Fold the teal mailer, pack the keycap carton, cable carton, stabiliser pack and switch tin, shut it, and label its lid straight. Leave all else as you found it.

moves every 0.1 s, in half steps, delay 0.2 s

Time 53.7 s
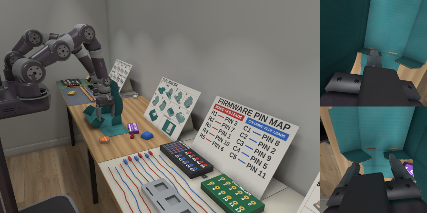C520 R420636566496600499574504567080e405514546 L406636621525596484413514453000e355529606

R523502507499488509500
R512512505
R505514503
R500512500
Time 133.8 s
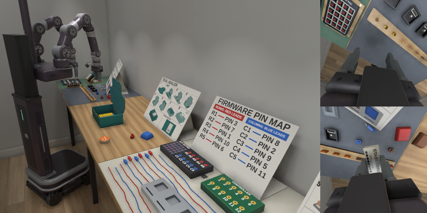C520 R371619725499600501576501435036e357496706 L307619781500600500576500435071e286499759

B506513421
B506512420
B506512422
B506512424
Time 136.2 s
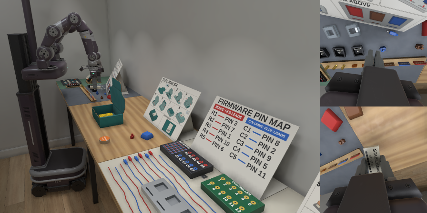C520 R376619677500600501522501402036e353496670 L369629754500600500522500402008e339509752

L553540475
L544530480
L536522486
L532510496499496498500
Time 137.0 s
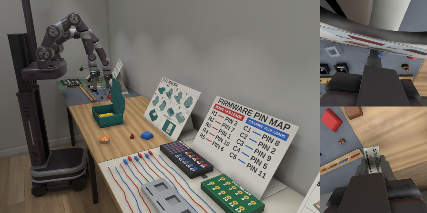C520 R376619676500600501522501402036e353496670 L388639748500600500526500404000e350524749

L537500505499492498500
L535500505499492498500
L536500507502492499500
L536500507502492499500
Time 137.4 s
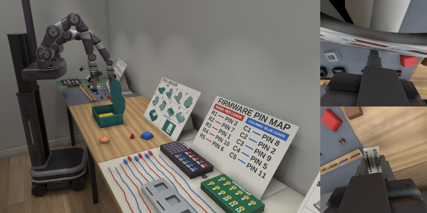C520 R376619676500600501522501402036e353496670 L396639749500600500532500405000e353528749

L535500505499492498500
L527500504499492498500
L515498501500492500510
L487494492500484500509
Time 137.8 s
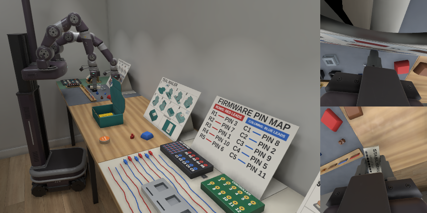C520 R376619676500600501522501402036e353496670 L403639750500600500538500408000e355532750

L457492484499470498508
L439488480501446497500
L433490480500424500511
L440496484500416500500
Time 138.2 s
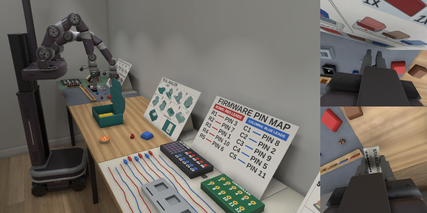C520 R376619677500600501522501402036e353496670 L397638748501600500560500420019e352527748

L452502488500414500507
L460506492498414501500
L462506493498418501503
L467504496501432502500
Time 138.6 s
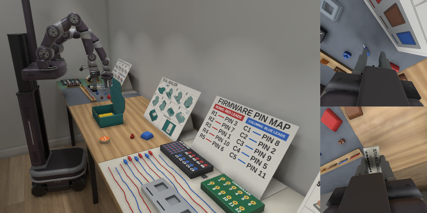C520 R376619676500600501522501402036e353496670 L386638745501600500596499472033e349522746

L478500497500450500500
L487500498500474500500
hold
hold
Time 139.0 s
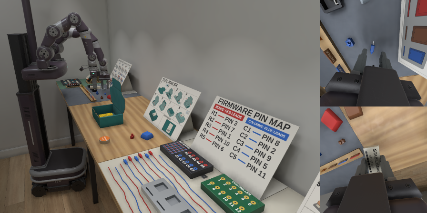C520 R376619676500600501522501402036e353496670 L381639744500600500599500510036e347521746

hold
hold
L497506499
L497516497500500500494
L497524497
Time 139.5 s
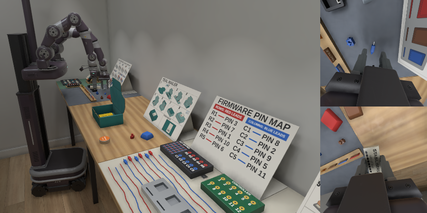C520 R376619676500600501522501402036e353496670 L381640744500600500599500510036e348521746

L496530495500502500497
L496532495
L496530495499502498496
L497526497
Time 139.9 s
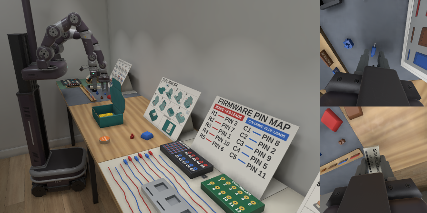C520 R376619676500600501522501402036e353496670 L380646743499600500600501509027e350527745

L498520501500500500485
L498510501
L498506501
hold
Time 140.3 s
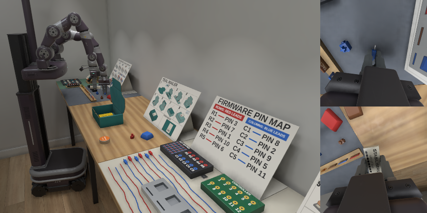C520 R376619676500600501522501402036e353496670 L380650742500600500600500509012e351530745

L498506501500500500496
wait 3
L498506501500502500500
L498502501500508500500
L501500502500516500500
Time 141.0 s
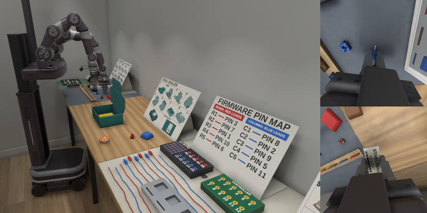C520 R376619676500600501522501402036e354496670 L380650742500600500600500508011e351530745

L503498501500534500500
L505498503500552500500
L505498503500560500500
L505500503499558498500
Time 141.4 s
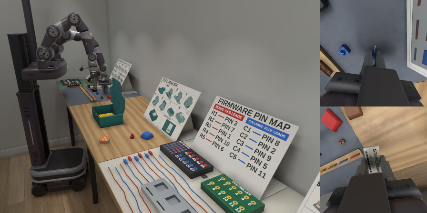C520 R376619676500600501522501402036e353496670 L381650743500600500599500483011e351530745

L503502501499542498500
L500504500500522500500
L500504500500510500500
L498506501500502500511
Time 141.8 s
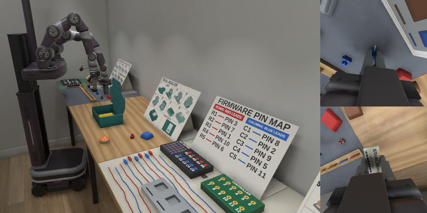C520 R376619676500600501522501402036e353496670 L382650743500600500588500453011e351531745

hold
hold
hold
hold
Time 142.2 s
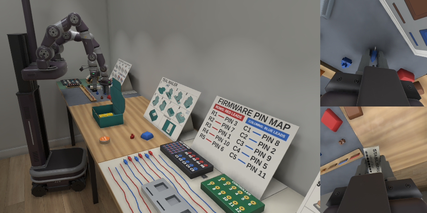C520 R376619676500600501522501402036e353496670 L382651743500600500588500452022e352532745

hold
L500494500
L500480500
L498464501
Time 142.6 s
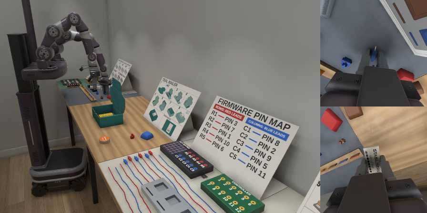C520 R376619676500600501522501402036e353496670 L382651743500600500588500453022e351531745

L498448501
L498442501
L498462501
L498486501
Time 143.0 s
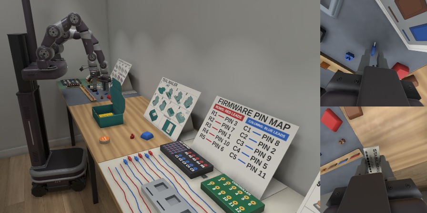C520 R376619676500600501522501402036e353496670 L382641743501600500588500453022e348523745

hold
hold
hold
hold
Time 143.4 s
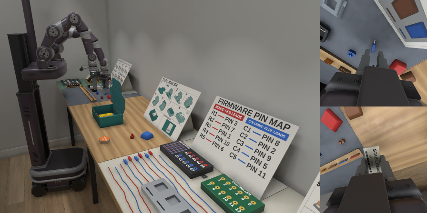C520 R376619676500600501522501402036e353496670 L382639743500600500588500453022e348521745

L497500499
hold
L497498499
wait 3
L490494522500508500495
L482488548501516497487
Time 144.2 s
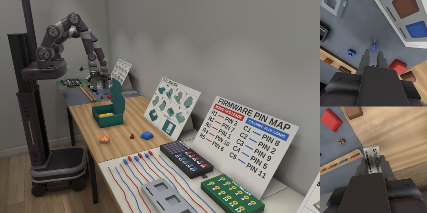C520 R376619676500600501522501402036e353496670 L382639743500600500588500453022e348521745

L473482572503524497500
L466480591503530497500
L462480598503530497500
L462482598503528497492
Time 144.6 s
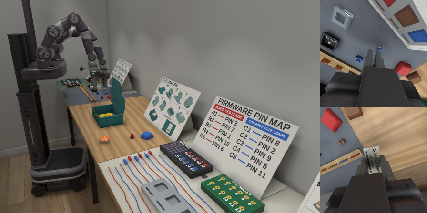C520 R376619676500600501522501402036e353496670 L378636755502600501580499441009e345517754

L462486596505524496500
L460490597505522496500
L458496598505518496500
L458498599505516496500
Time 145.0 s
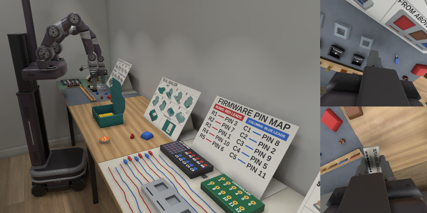C520 R376619677500600501522501402036e353496670 L370633776505600502567498426000e339513768

L456500598505516496500
L456500598507514496500
L456500598507514496500
L456500598505516496500
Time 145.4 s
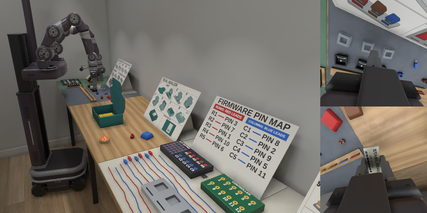C520 R376619677500600501522501402036e353496670 L361633798509599504557498418000e331513782

L456502598505514496500
L460504597506514498500
L481508597506514498500
L507516592505510496500
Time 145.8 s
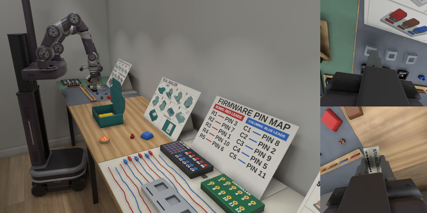C520 R376619677500600501522501402036e353496670 L352634819513599506547499412000e322516794

L540526578504506499500
L566532561504504499500
L565528540
L551518521
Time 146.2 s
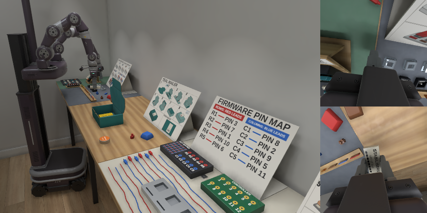C520 R376619677500600501521501402036e353496670 L357639838515599507541500409000e324528803

L533508498
L520504477
L509500463502498499500
L502498461500496500500
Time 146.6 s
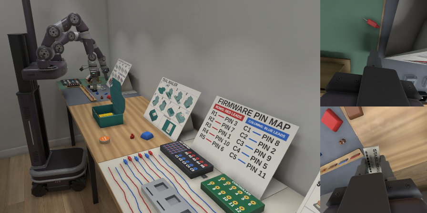C520 R376619677500600501522501402036e353496670 L367643841515599508540501408000e328533802

L498498461499496498500
L496498461499496498500
L495498459498496501500
L496498461498496501500
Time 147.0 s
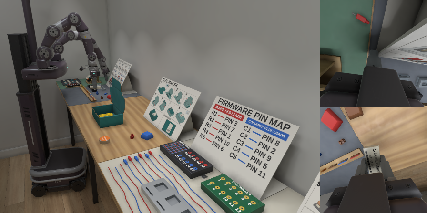C520 R376619677500600501522501402036e353496670 L367643833516598509543501410000e330530799

L496498468
L495494477500498500510
L480484492498500501506
L463470501499502503505
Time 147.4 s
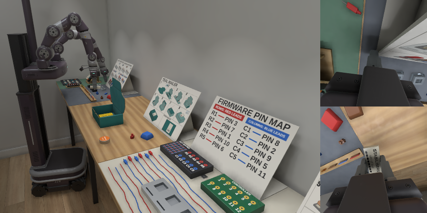C520 R376619677500600501522501402036e353496670 L366643826515598508545501411000e330528796

L446452484497506505500
L440438458497510509521
L448436435495512512500
L464444419495512510510
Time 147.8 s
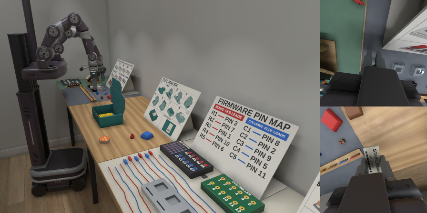C520 R376619677500600501521501402036e353496670 L358635823513599507543501410024e325517793

L485460406496512508500
L502476396496510508511
L510482394496510508500
L514484393497510505510
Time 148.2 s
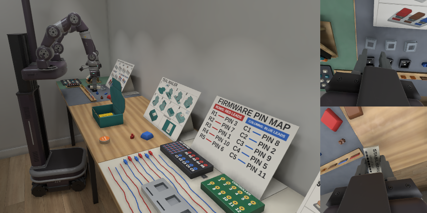C520 R376619677500600501521501402036e353496670 L352625805507600504534501406045e324506782

L514484393497510503500
L514484393495510504510
L514484393496508506500
L515486396497508505505
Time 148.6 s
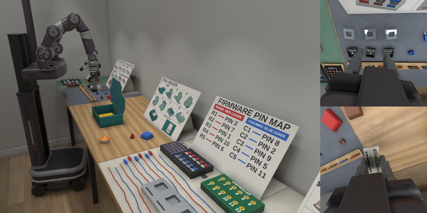C520 R376619677500600501522501402036e353496670 L354622782503600502528501404065e327501768

L510488415497508503500
L508490439496506501500
L504494467
hold
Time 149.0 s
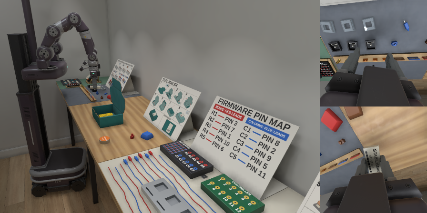C520 R376619676500600501522501402036e353496670 L357619763500600501522501402070e328499756

hold
hold
hold
hold
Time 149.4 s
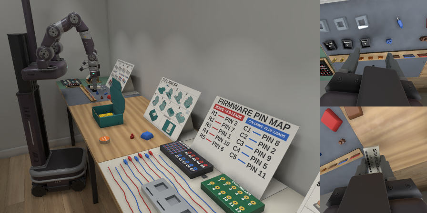C520 R376619677500600501522501402036e353496670 L358619760500600500521500402070e329499756

L499498498
hold
hold
hold
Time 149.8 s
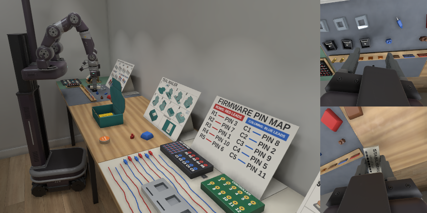C520 R376619677500600501522501402036e353496670 L358619760500600500521500402070e329499756

B498498500
B493490503
B486479506
B479469509
L496496489 B473461511
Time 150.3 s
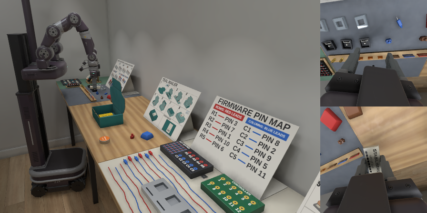C520 R375619675500600500522500402036e351496665 L356619758500600499522499402070e326499751

B468454513
B465450513
B465449514
B466451514
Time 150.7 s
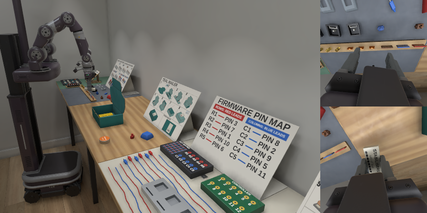C520 R367619657500600501525501403036e344496646 L346619740500600500525500403070e315499731

B469454513
B473460511
B478469509
B484478506
